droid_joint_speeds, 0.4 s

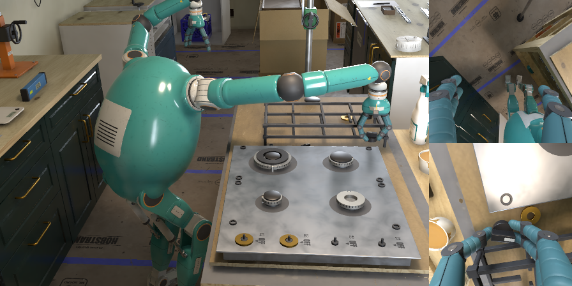R joints 83 106 -64 53 107 -92 -151, 407 -710 82, 0 0 -100, -54 84 0, 25, tips 0 -20 144, 12 21 146, -12 23 146. L joints 121 78 -54 104 -66 115 -29, 446 242 231, 0 1 -100, 0 -100 -1, 126, tips 0 75 145, 12 -74 147, -12 -74 147. Torso joints 386. Base. Camera -1020 -1484 868, 59 67 -45, 73 -68 -5

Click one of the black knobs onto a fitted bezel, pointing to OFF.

[-0.11, 0.24, 0.00, 0.18, 0.15, 0.02, 1.23, 0.92, 0.000, 0.009, -0.009, 0.000, -0.009, -0.008, 0.000, -0.008, -0.005, 0.00, 0.00, 0.00, 0.00, 0.00, 0.00, 0.00, 0.00, 0.000, 0.000, 0.000, 0.000, 0.000, 0.000, 0.000, 0.000, 0.000, 0.000, 0.000, 0.000, 0.000]
